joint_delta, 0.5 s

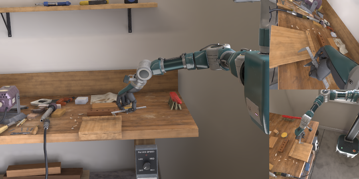R joints 79 87 -89 73 72 -48 37, 484 -662 56, -1 2 -100, 75 -66 -2, 13, tips 17 26 107, 18 65 108, 6 45 63, -10 43 57, -22 41 51. Torso joints 721. Camera 474 1285 578, -1 -98 -21, -100 2 -3

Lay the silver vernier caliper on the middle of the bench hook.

R532288463272468466600487t500503498i501494497m500500500r500500500l500501500 T498
